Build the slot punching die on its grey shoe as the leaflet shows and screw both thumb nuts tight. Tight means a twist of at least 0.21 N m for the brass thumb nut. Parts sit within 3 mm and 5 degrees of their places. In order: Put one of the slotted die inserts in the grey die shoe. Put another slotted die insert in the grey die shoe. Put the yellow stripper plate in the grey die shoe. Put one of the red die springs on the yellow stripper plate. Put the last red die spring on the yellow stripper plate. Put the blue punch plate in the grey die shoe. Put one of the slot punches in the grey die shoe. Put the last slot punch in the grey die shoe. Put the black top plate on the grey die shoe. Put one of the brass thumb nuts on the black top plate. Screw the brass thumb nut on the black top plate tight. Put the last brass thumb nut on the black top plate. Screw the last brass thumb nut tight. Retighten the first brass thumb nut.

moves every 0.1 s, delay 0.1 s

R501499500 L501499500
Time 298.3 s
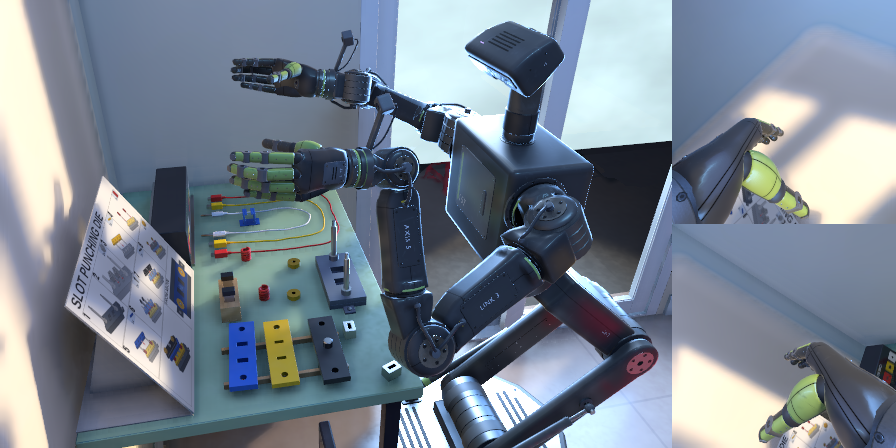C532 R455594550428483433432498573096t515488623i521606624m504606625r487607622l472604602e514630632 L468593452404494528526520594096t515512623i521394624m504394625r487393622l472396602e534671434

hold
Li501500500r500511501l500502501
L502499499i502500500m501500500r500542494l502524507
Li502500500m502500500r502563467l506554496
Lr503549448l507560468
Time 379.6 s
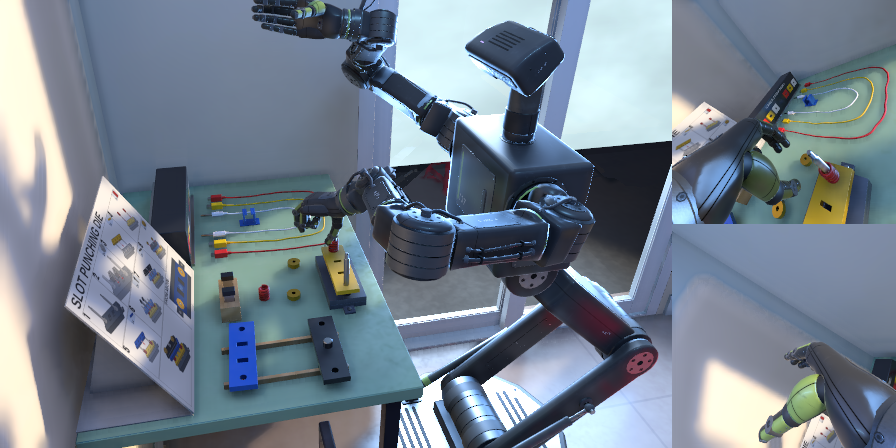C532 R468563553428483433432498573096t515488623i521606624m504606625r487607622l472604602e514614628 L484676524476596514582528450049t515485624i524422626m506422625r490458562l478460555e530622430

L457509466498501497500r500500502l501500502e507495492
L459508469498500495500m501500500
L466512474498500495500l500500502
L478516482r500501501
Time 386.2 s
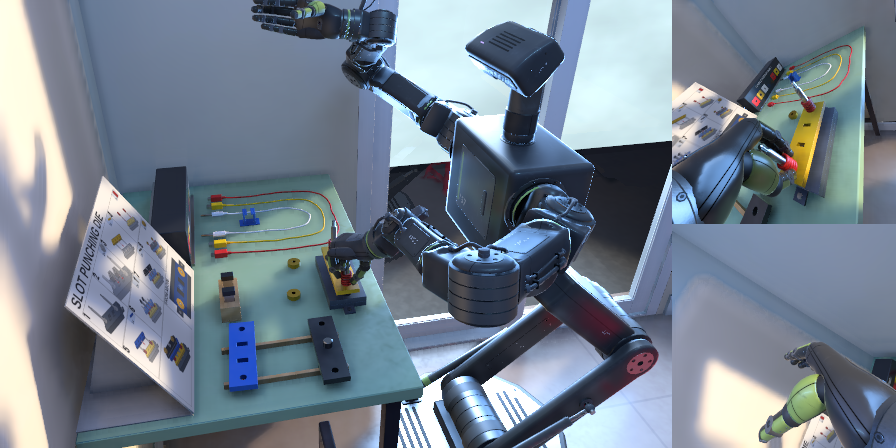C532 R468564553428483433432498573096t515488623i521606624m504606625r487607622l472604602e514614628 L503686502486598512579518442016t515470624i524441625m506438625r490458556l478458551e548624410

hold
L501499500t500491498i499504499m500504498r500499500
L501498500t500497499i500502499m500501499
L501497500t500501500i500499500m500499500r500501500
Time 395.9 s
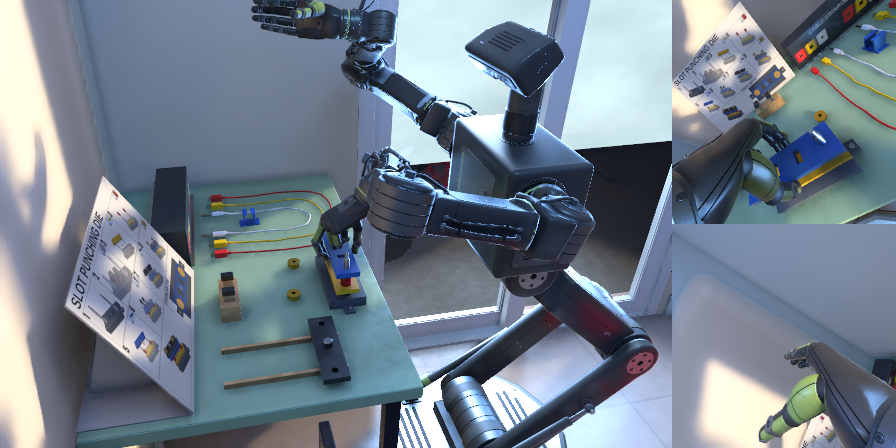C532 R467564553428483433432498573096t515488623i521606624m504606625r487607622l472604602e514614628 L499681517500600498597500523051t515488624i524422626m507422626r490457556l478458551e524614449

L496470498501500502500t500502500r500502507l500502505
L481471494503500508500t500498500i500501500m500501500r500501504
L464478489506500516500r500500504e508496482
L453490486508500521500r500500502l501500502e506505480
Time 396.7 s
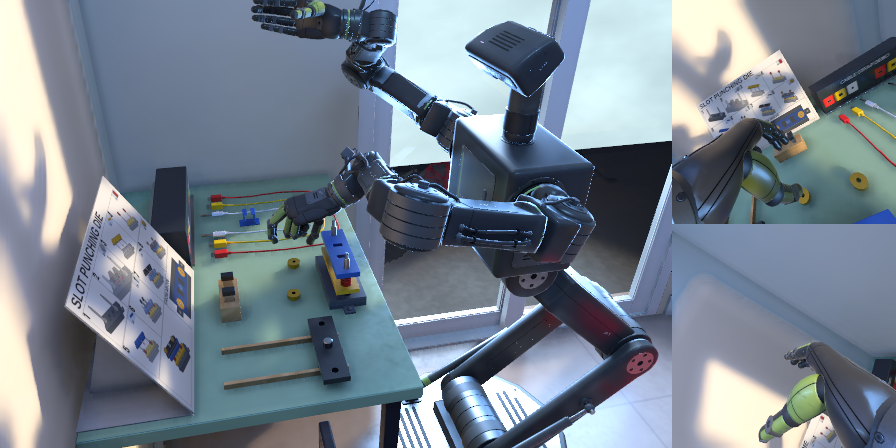C532 R468564553428483433432498573096t515488623i521606624m504606625r487607622l472604602e514614628 L471669510469595508593529523061t515491624i524415626m507416626r490459565l479461558e528614439

L445503489495500484500l500500501e490505521
L451504490495500481500e487507529
L458505492496500481500e486511534
L470511494498501487500e487515529
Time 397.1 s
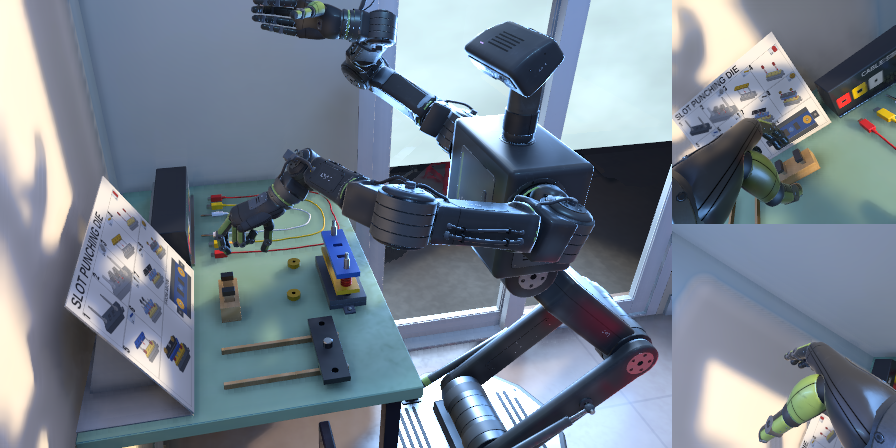C532 R468564553428483433432498573096t515488623i521606624m504606625r487607622l472604602e514614628 L449671505488599502597512522061t515491624i524415626m507416626r490460566l479461560e524617447

L482518496499501494500e492516517
L493518498e496512507
L497510499
L500503499
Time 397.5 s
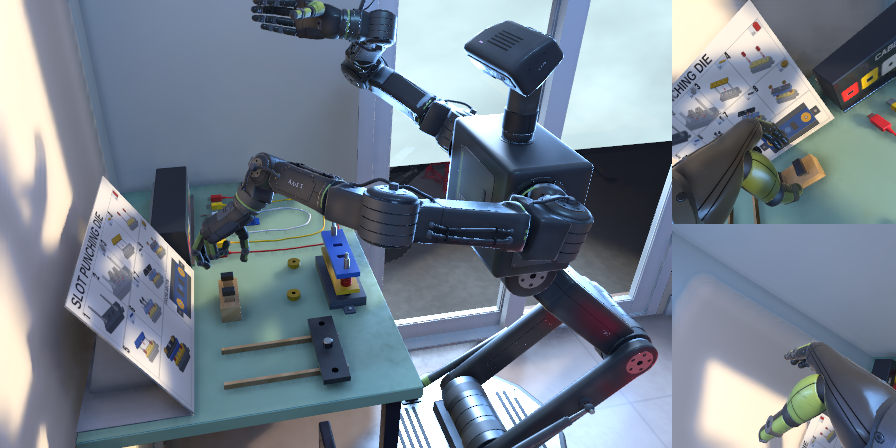C532 R467564553428483433432498573096t515488623i521606624m504606625r487607622l472604602e514614628 L440678503501600500598500522061t515491624i524415626m507416626r490460566l478461560e520623455

L501500500
L501500500
hold
hold
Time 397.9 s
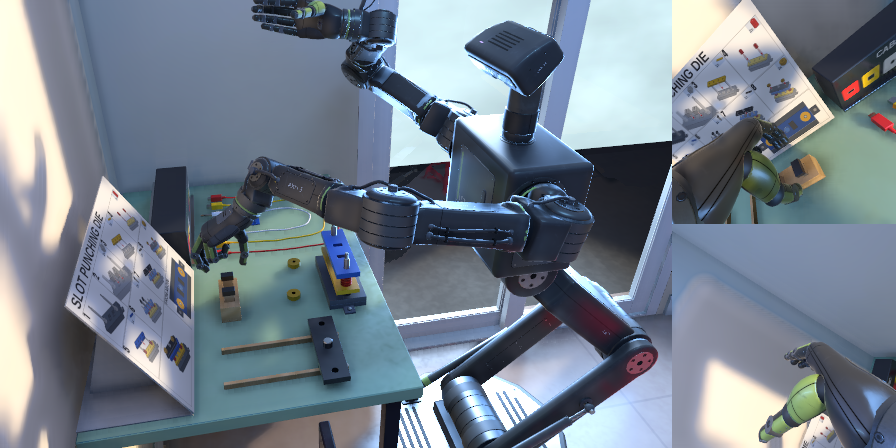C532 R468564553428483433432498573096t515488623i521606624m504606625r487607622l472604602e514614628 L439679503500600500598500522061t515491624i524415626m507416626r490460566l478461560e520624455

L501500499t500499500m500502500
L502506499t500495500i500504500m500506500
L503512499500499501500
L502514499t500495500i500505500m500506500
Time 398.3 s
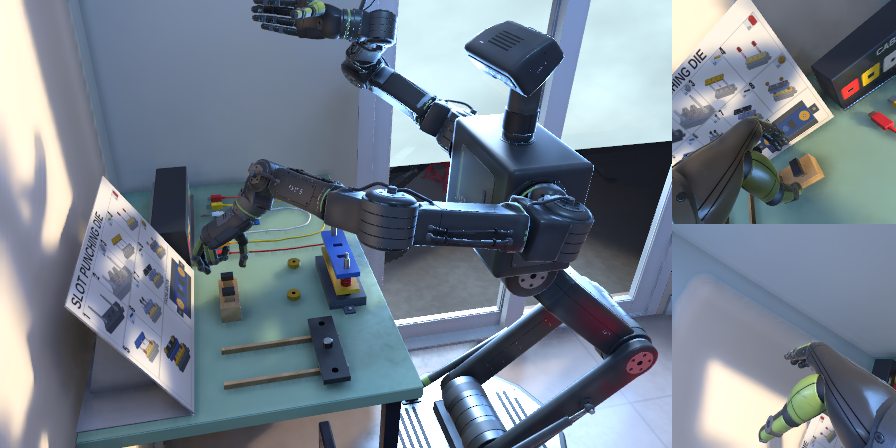C532 R468564553428483433432498573096t515488623i521606624m504606625r487607622l472604602e514614628 L439681503500600500598500522055t515488625i524418626m507420626r490460566l478461560e519624455

L501511499t500496500i500505500m500506500
L501508499t500496500i500505500m500506500
L502505500t500496500i500506500m500506500
L502503500t500496500i500506500m500506500
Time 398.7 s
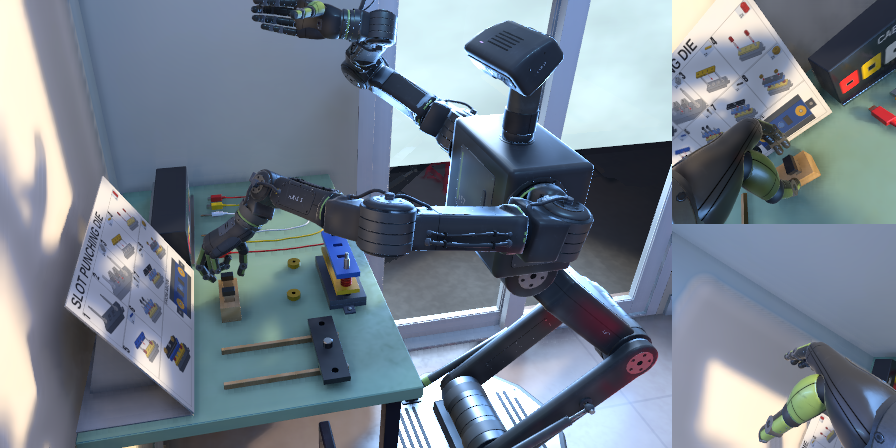C532 R468564553428483433432498573096t515488623i521606624m504606625r487607622l472604602e514614628 L439686503499600500597501522043t515483625i524424626m507427626r490460566l478461560e519627454

Lt500496500i500506500m500506500
Lt500496500i500506500m500506500
Lt500495500i500506500m500506500
Lt500495500i500507500m500506500
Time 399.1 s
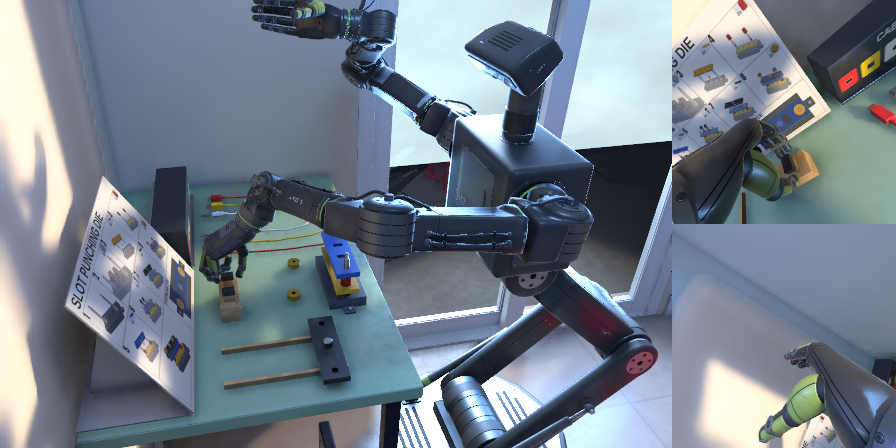C532 R468564553428483433432498573096t515488623i521606624m504606625r487607622l472604602e514614628 L439687503499600500597501522031t515479625i524432626m507435626r490460566l478461560e519628454

Lt500495500i500507500m500507500
L501499499t500495500i500507500m500501499
Lt500498499i500502499m499504498
Lt500492498i499503498m499506497r500500499l500500499
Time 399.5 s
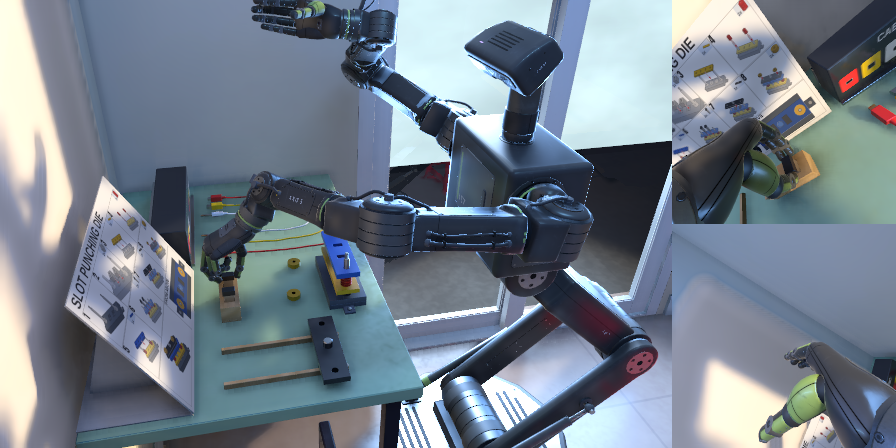C532 R468564553428483433432498573096t515488623i521606624m504606625r487607622l472604602e514614628 L439687503499600500597501522023t515476625i524438626m507437626r490460566l478461560e519628454

Lt501487497i498506498m499509497r500500497l501500497
Lt501484496i498508498m500509497
Lr500500497l501499497
L501497499r500500497
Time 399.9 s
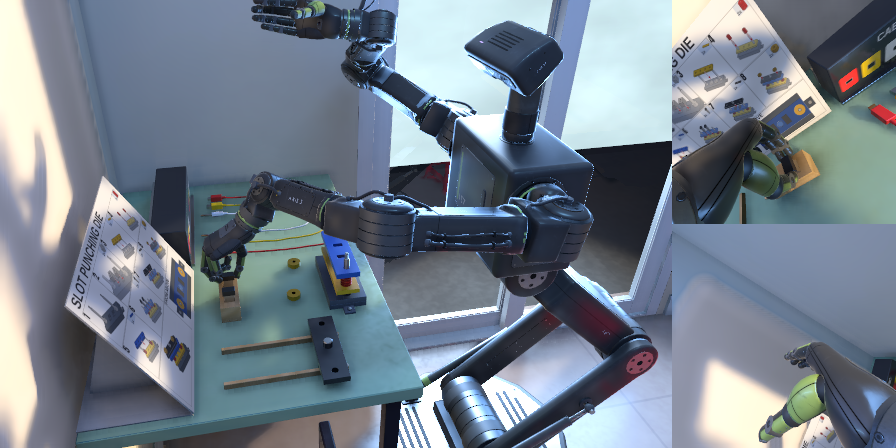C532 R468564553428483433432498573096t515488623i521606624m504606625r487607622l472604602e514614628 L439687503499600500597501522021t515475624i523438626m506439626r490460563l479461557e519628454

L501487499l500500498
L502475500r500500497l500500498
L506463501e503480501
L511458502501500501500r500499497l500499498e506475497
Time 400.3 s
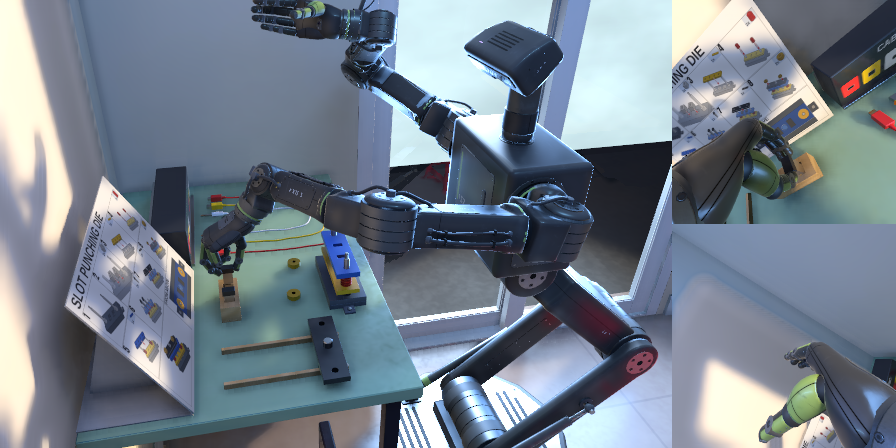C532 R468564553428483433432498573096t515488623i521606624m504606625r487607622l472604602e514614628 L440680503499600500597501522021t515475624i523438626m507439626r490460560l479460554e519626454

L522466505502500507500
L533480507504499514500
L541487510506500517500r500499498l500499498
L547488512507500516500
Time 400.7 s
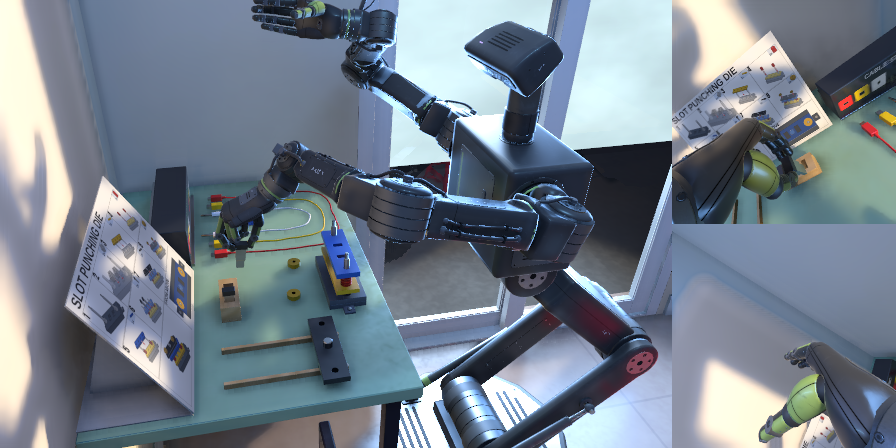C532 R468564553428483433432498573096t515488623i521606624m504606625r487607622l472604602e514614628 L450668506485599503596514523021t515475624i523438626m507439626r490459558l478459552e524616448

L552487515506500511500e510487486
L553486516504500503500t500485496r500498499e508484496
L552486517501500495500e506482504
L550487517498500486500
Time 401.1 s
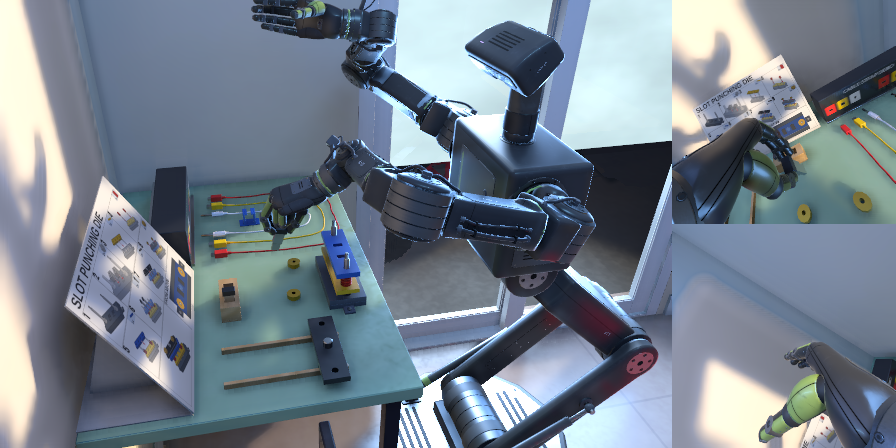C532 R468564553428483433432498573096t515488623i521606624m504606625r487607622l472604602e514614628 L471663513473596511594524524021t515475624i523438626m507439626r490458556l478458551e528610441

L548487517495501480500
L546490516494501478500
L539496514494501481500
L525507509
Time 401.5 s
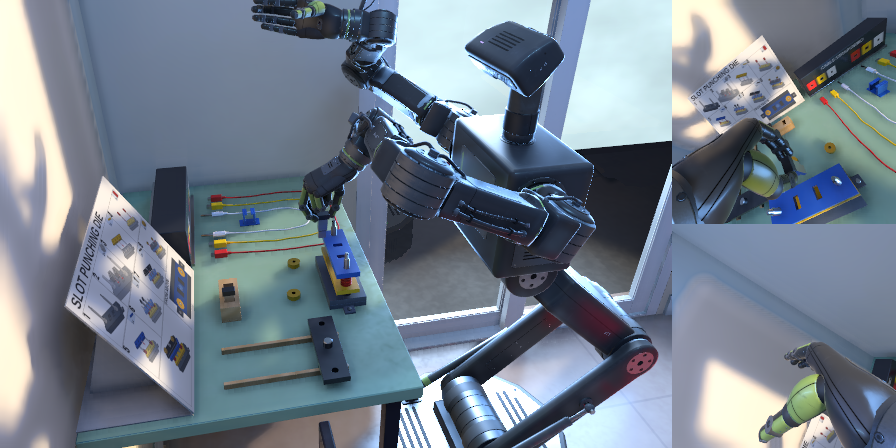C532 R468564553428483433432498573096t515488623i521606624m504606625r487607622l472604602e514614628 L492659520499600505597500523021t515475624i523438626m507439626r490457556l478458551e529604447

L514514504499500496500e497502508
L507511501
L503504500
L502501500
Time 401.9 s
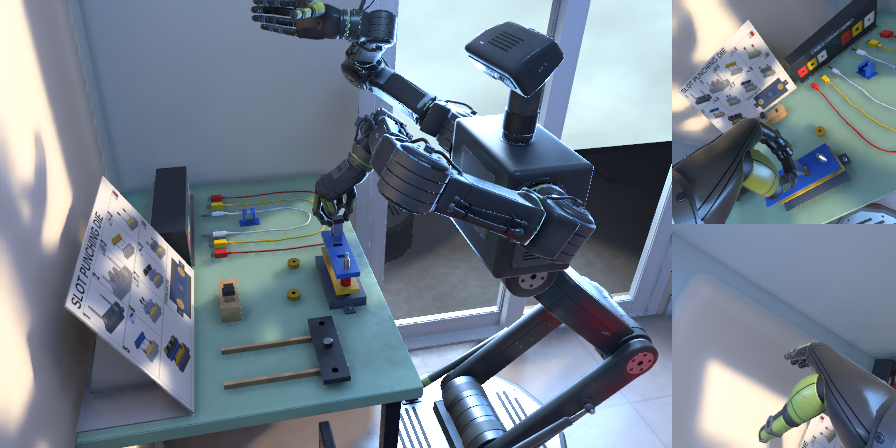C532 R467564553428483433432498573096t515488623i521606624m504606625r487607622l472604602e514614628 L497664522505600503597494524021t515475624i523438626m507439626r490457556l478458551e528604451

hold
hold
hold
hold
L502499500498502502500
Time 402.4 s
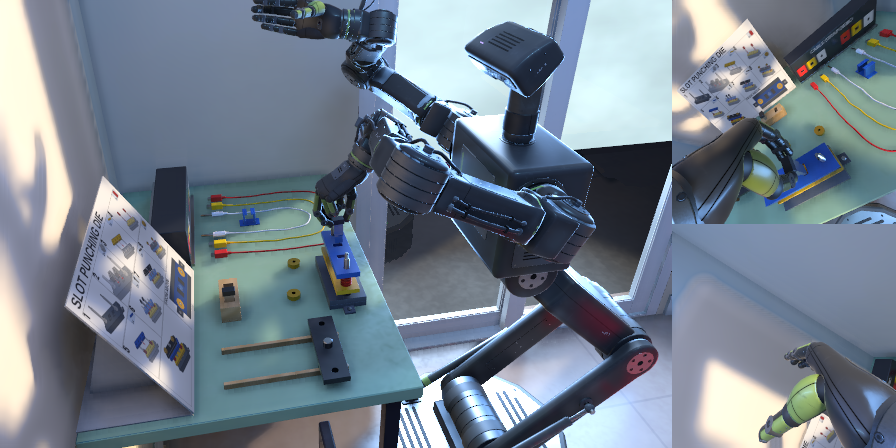C532 R468564553428483433432498573096t515488623i521606624m504606625r487607622l472604602e514614628 L497664523505600503597494523021t515475624i523438626m507439626r490457556l478458551e528604451

L502499501496503504500
L502500500496502503500
L501502500
L501505499
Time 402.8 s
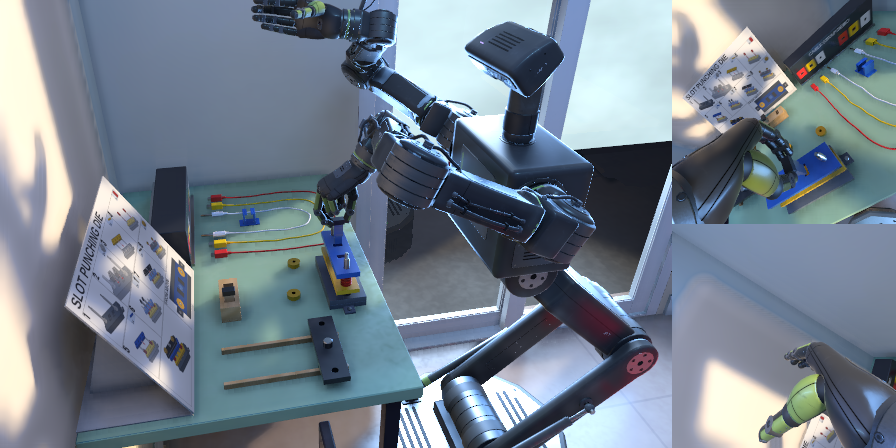C532 R468564553428483433432498573096t515488623i521606624m504606625r487607622l472604602e514614628 L497665523502600498598499521021t515475624i523438626m507439626r490457556l478458551e528603453

L501507499
L501509499
L501511499
L501511500
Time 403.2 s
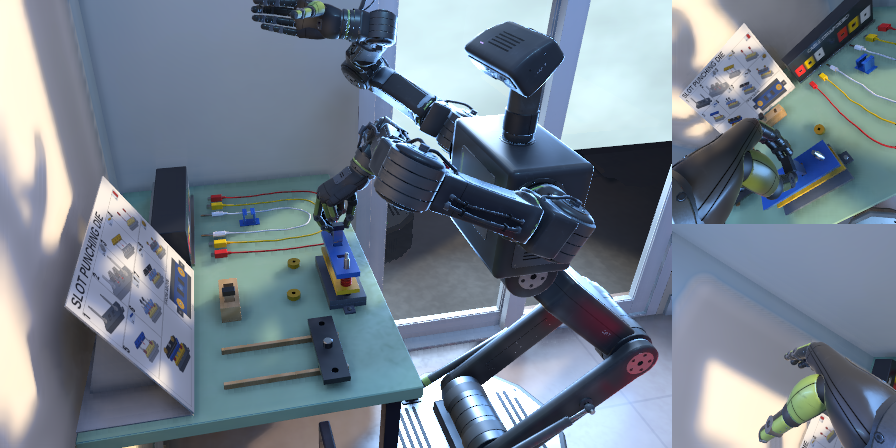C532 R468564553428483433432498573096t515488623i521606624m504606625r487607622l472604602e514614628 L497668523502600498598498521021t515475624i523438626m507439626r490457556l478458551e527604453

L502509500
L502509499
L501510499
L501509499
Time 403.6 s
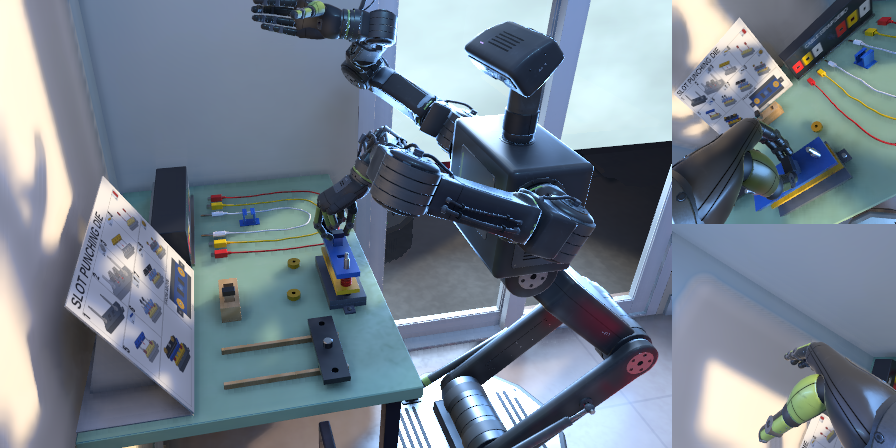C532 R468564553428483433432498573096t515488623i521606624m504606625r487607622l472604602e514614628 L497673523502600498598499521021t515475624i523438626m507439626r490457556l478458551e525607454

L501507499
L501505499
L501505500
L501503500
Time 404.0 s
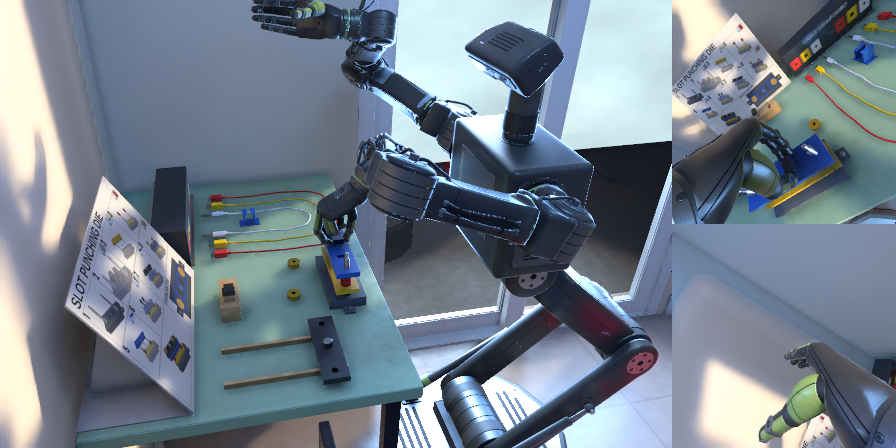C532 R468564553428483433432498573096t515488623i521606624m504606625r487607622l472604602e514614628 L497677523502600498598499521021t515475624i523438626m507439626r490457556l478458551e524609454

L501501499
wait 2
Lt500492498i500503499m499504498
L501501499t500499500i500500501m500501500
Lt500502500i500498500m500498500
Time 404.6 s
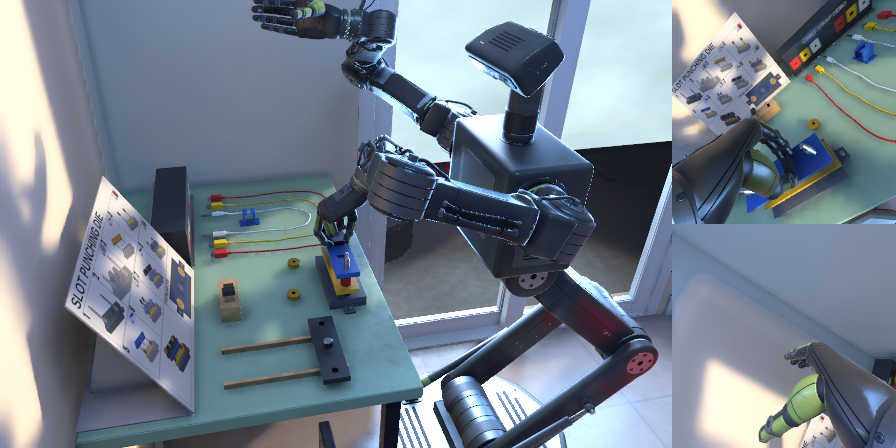C532 R468564553428483433432498573096t515488623i521606624m504606625r487607622l472604602e514614628 L497678523502600498598499521021t515475624i523439626m507439626r490457556l478458551e524610454

Lt500504500i500495500m500495500
Lt500509499i500485499m500485499r500501502l500501501
Lt500513500i501479499m500479499r500503503l501503503
Lt500506500i500479499m500480499r500502506l501502505
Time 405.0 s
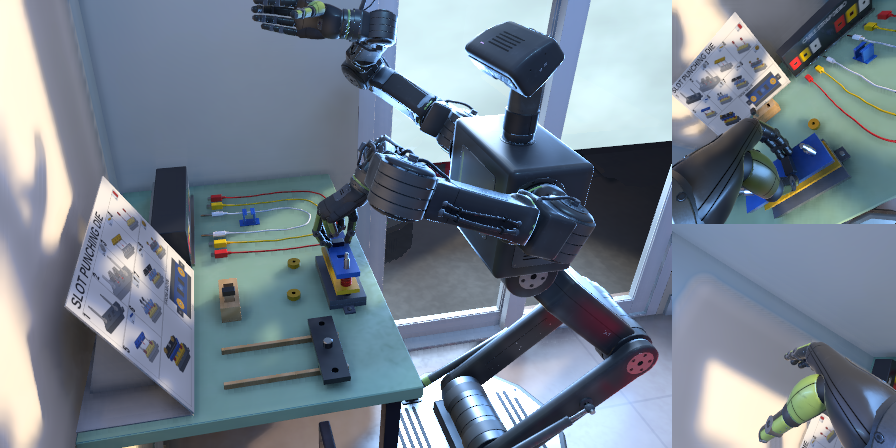C532 R468564553428483433432498573096t515488623i521606624m504606625r487607622l472604602e514614628 L497678523502600498598499521032t515480624i523435625m506433625r490457556l478459551e524610454

Li500491500m500491499r500501504
Li500501501m500502500l500500502
Li500505501m500505501r500500502l500500502
Lt500499500m500504501
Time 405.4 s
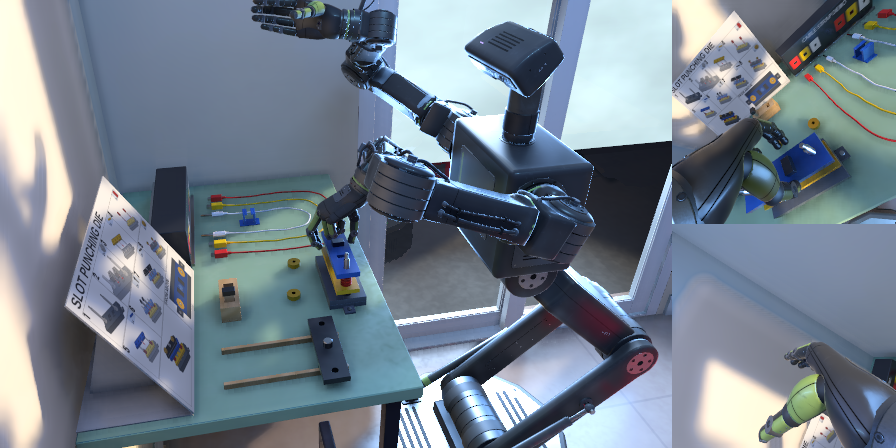C532 R467564553428483433432498573096t515488623i521606624m504606625r487607622l472604602e514614628 L497678523502600498598499521055t515487624i524417625m506416624r490459561l479461556e524610454

Lr500500502
L501497499m500501500r500500502l500500502
L501496499r500500502
L499488498r500500502e503493498
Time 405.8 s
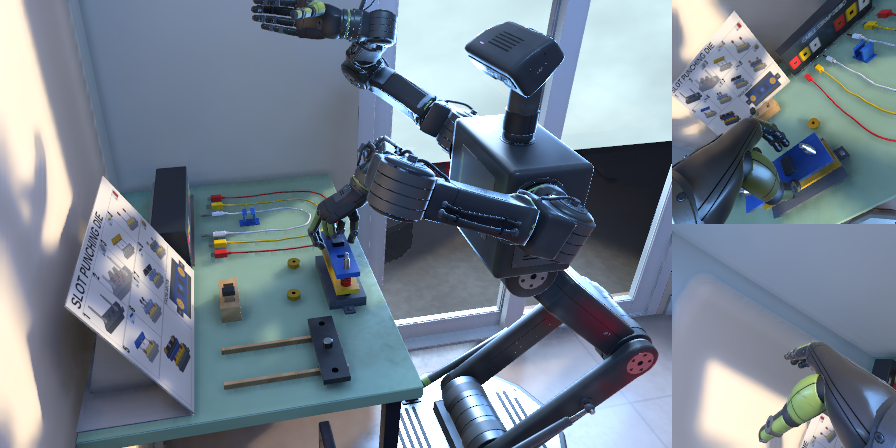C532 R468564553428483433432498573096t515488623i521606624m504606625r487607622l472604602e514614628 L497678523502600498598499521051t515486624i524420625m506420625r490460564l478461558e524610454

L495476496501500501500l501500501e507486495
L485473489503500506500
L472482480506500516500
L461492472508499522500
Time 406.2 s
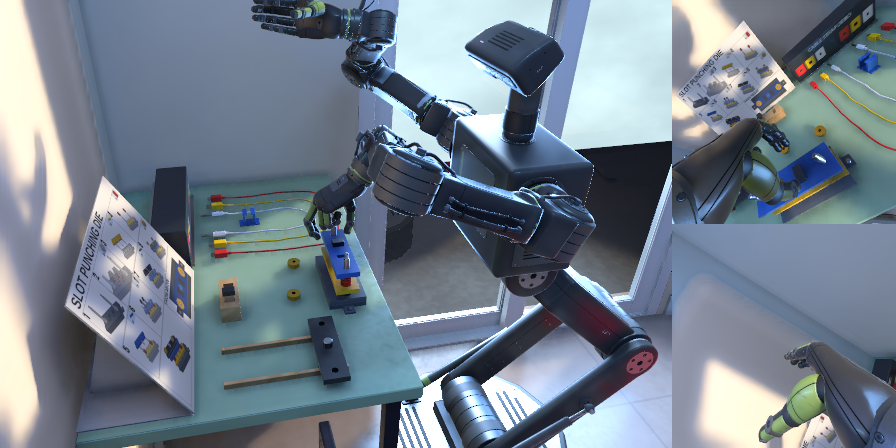C532 R468563553428483433432498573096t515488623i521606624m504606625r487607622l472604602e514614628 L494670521498600500598502521050t515486624i524420625m506420625r490460566l479461559e527606451

L455500469507499521500
L452504470503499516500e504514478
L451505471500499509500e503511484
L450504472497499498500e501508492
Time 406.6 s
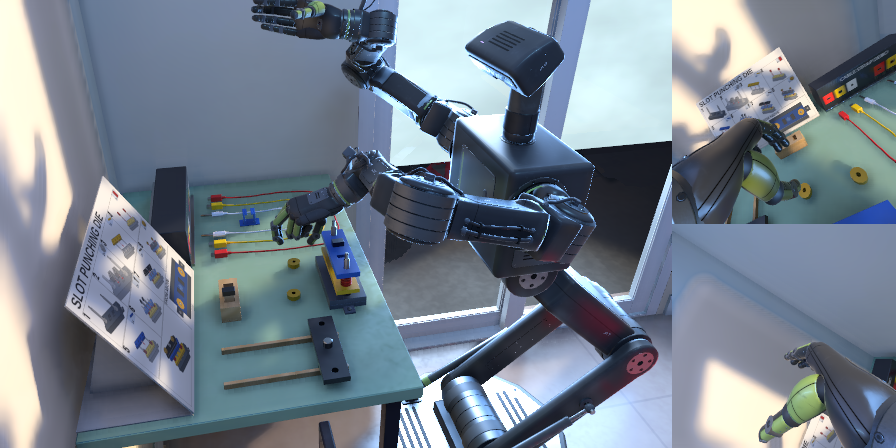C532 R468564553428483433432498573096t515488623i521606624m504606625r487607622l472604602e514614628 L474669508470595508593527523050t515486624i524420625m506420625r490460566l479461559e530611438

L450503472495499487500e497505502
L452504474495500481500e492504513
L455506476496500479500
L465511482498500483500
